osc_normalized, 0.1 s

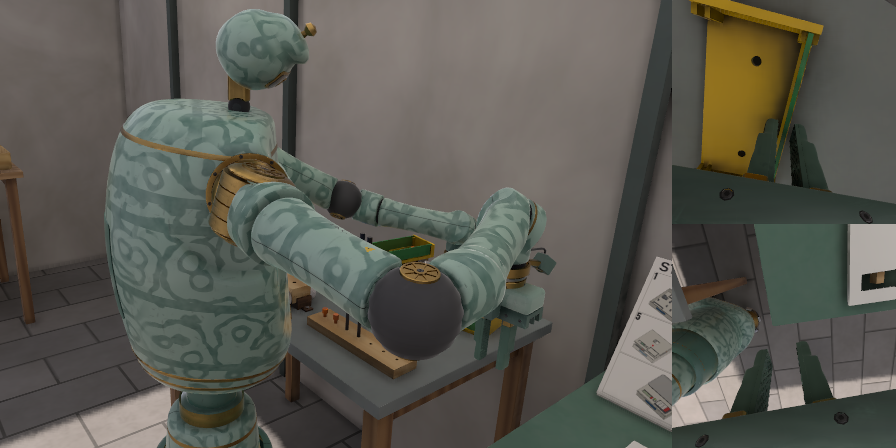R 400 -331 221, 0 0 -100, 50 -86 0, 26. L 581 154 39, 1 0 -100, -80 -60 -1, 14. Base. Camera -17 -999 658, 24 92 -31, 97 -24 4

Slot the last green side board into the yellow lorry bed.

[0.000, 0.000, 0.000, 0.000, 0.000, 0.000, 0.53, 0.003, -0.001, 0.010, 0.000, 0.000, 0.000, 0.75, 0.000, 0.000, 0.000]
